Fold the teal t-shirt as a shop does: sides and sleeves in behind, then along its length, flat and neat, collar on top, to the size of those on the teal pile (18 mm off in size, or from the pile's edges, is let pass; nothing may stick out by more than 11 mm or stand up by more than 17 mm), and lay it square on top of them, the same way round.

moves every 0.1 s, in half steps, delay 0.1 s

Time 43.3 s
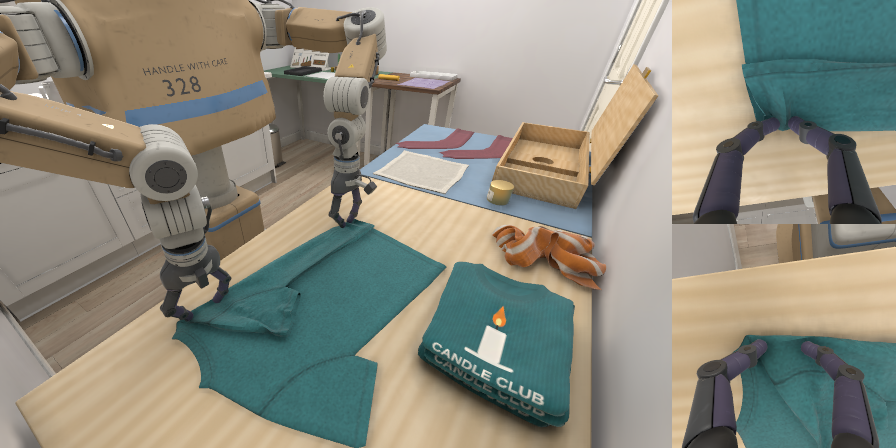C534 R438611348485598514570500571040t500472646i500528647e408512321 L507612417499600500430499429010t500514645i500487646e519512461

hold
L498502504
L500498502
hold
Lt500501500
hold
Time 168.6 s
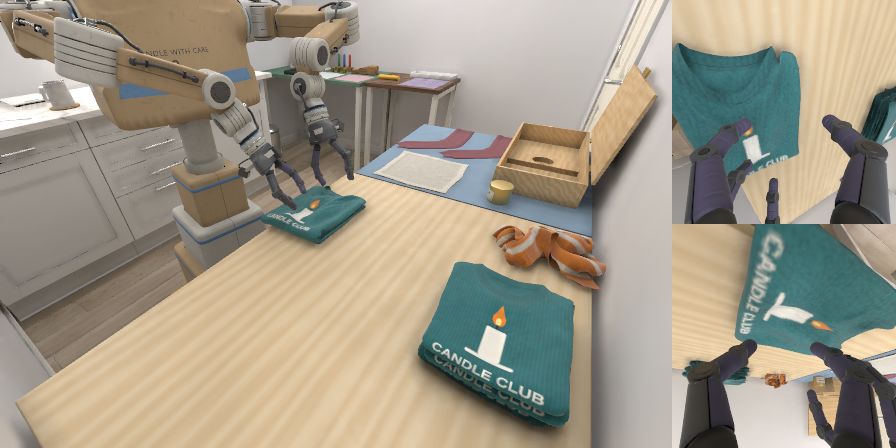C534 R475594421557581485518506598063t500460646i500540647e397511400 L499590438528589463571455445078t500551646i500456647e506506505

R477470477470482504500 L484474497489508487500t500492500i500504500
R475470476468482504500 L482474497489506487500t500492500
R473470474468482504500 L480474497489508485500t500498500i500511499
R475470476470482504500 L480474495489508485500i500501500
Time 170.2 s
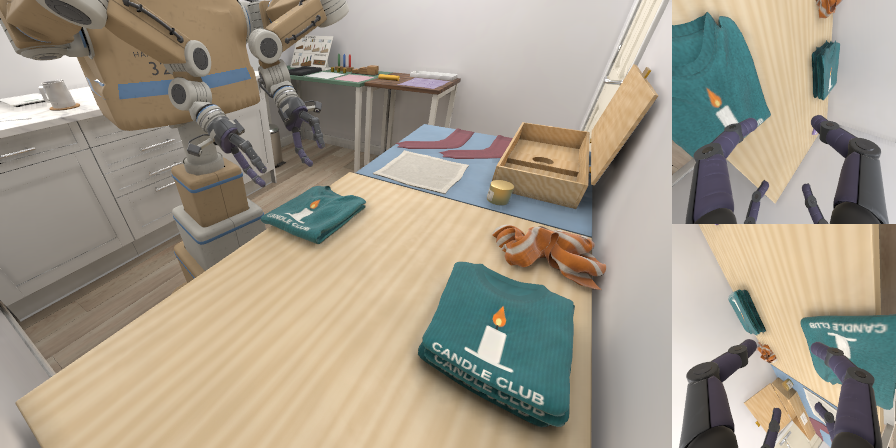C534 R458572407566560455473575560064t500460646i500540647e399489406 L487570433544561434539421452063t500540646i500461647e494493492

R480472493476488503500 L476478493491506489500e456470467
R480474493476488503500 L478478493493506490500e452476467
R480476495478488503500 L478478495493504490500e458482471
R484478497480490503500e507486520 L480480495492504492500e460486474
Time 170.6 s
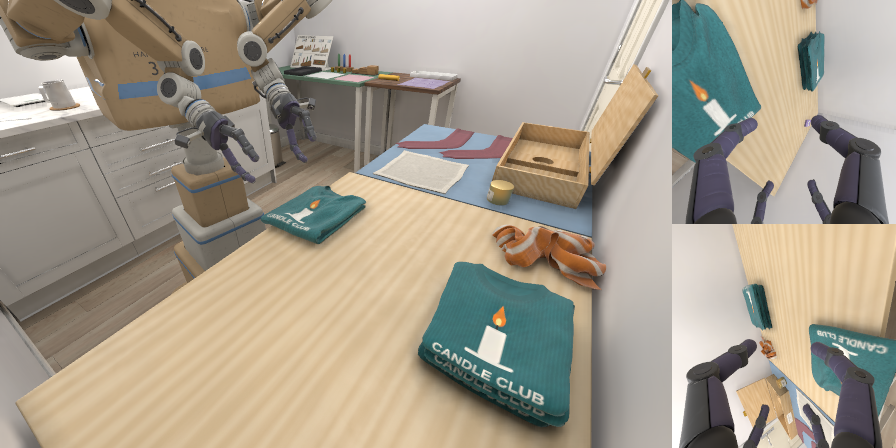C534 R455567405569554451466583544064t500460646i500540647e401485410 L483566431545554429531416456063t500540646i500461647e485488485

R486480495482490501500e508482527 L482482495492504492500e461486478
R488484497484492501500 L484486495494502494500e463486482
R490484499486494501500 L486488497496502494500e463486484
R490488499490496501500 L488490497496502496500e469488488
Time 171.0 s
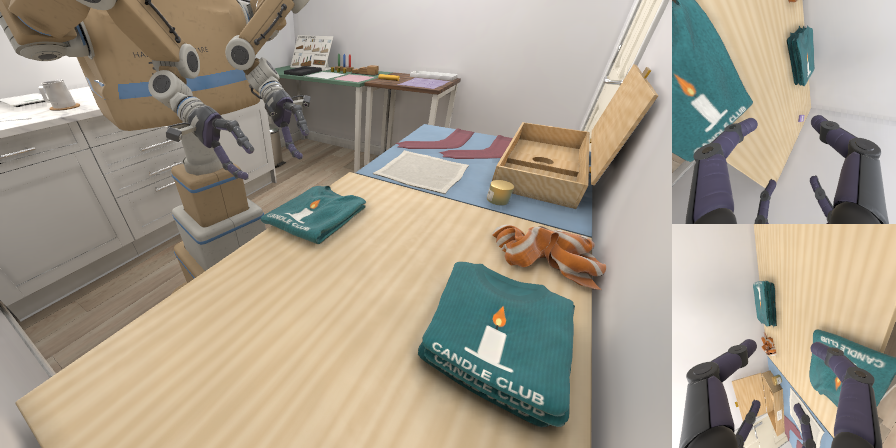C534 R453563404572549450463587532064t500460646i500540647e403483415 L480563429546549426526413459063t500540646i500461647e475485480

R492490500492496502500 L490490497496502496500e477490491
R494492502 L492492500e484490495
R496494502496498500500 Le486490497
hold
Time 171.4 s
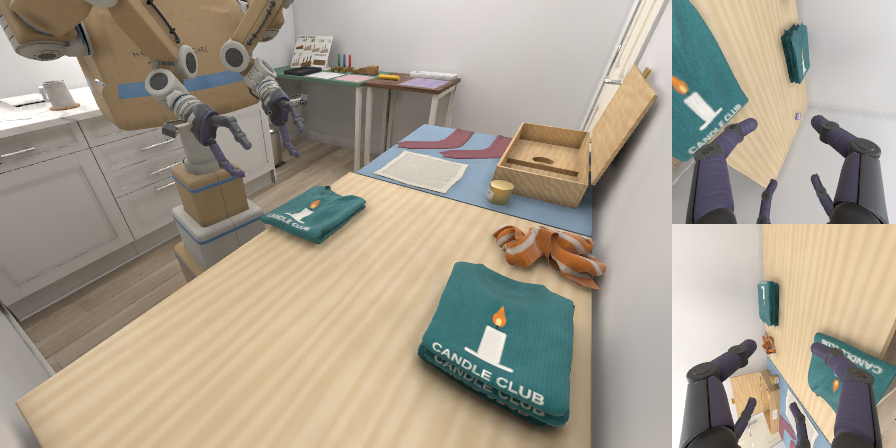C534 R452562403572547450462588527064t500460646i500540647e403482416 L479562428546547424525412460063t500540646i500461647e470483479

hold
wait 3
R496498504 L498498504
R496498506
hold
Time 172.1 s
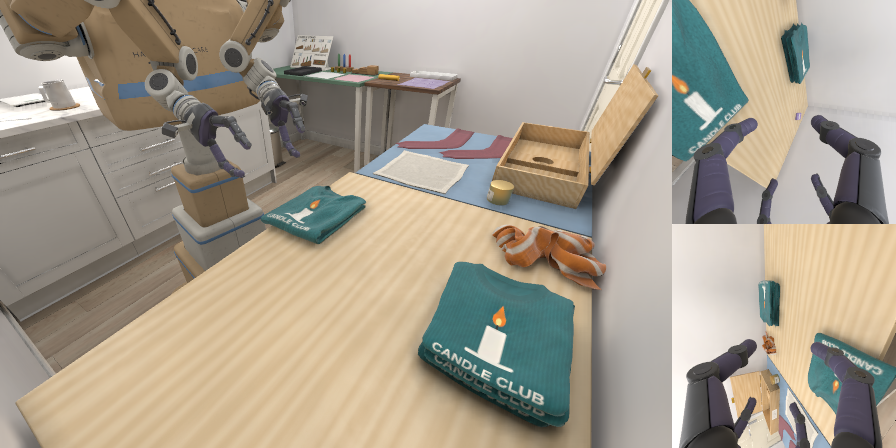C534 R452562403573547450462588527064t500460646i500540647e404482417 L479562428546547425525412460063t500540646i500461647e470483479

hold
R498498502
B499500501
B491500509
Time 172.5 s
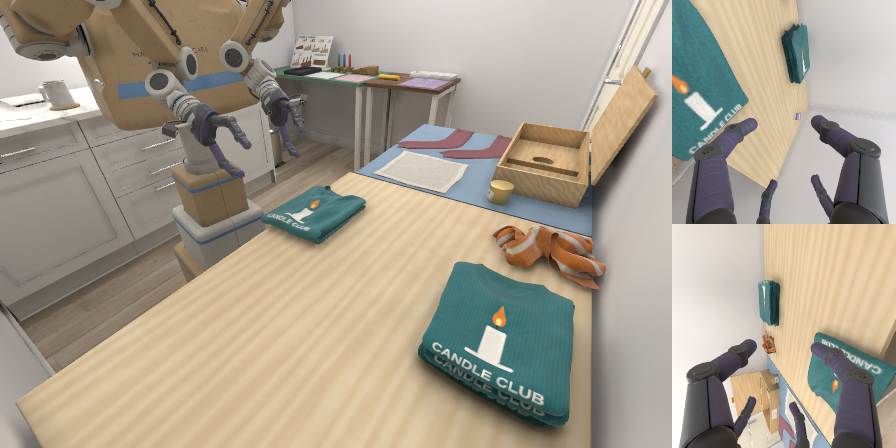C534 R452562404573547449462588527064t500460646i500540647e404482417 L479562428546547425524412460063t500540646i500461647e470483479

B476499523
B460498538
R489492513 B451497547
L491496510 B446496551
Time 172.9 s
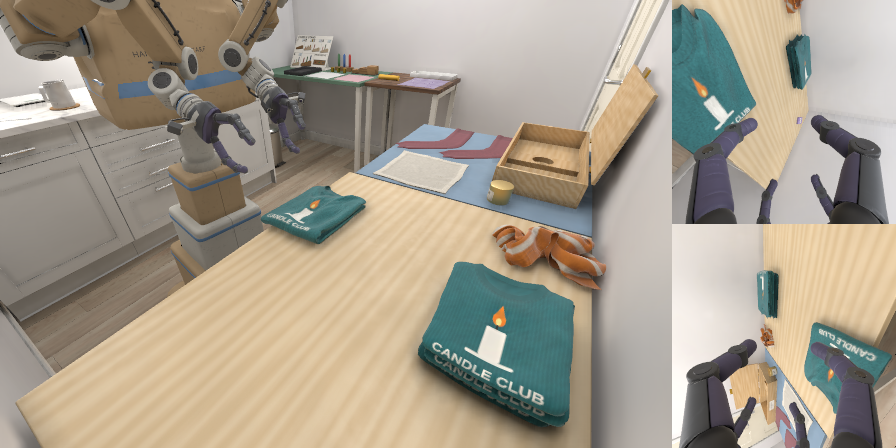C534 R451562416576547455460588524064t500460646i500540647e401482430 L476562443551547428528412462063t500540646i500461647e460482496

B452497545
B462498536
B480499520
hold
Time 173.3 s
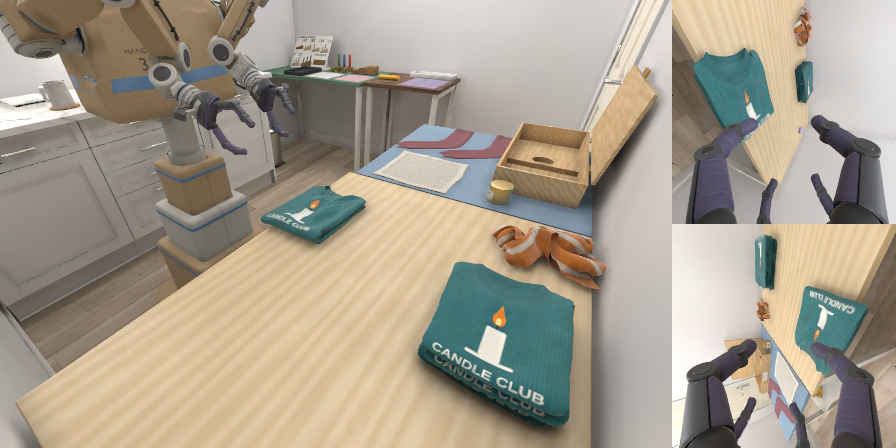C534 R446562438581546464457589518064t500460646i500540647e396483440 L467562468560547435532412466063t500540646i500461647e450483515

hold
hold
hold
hold
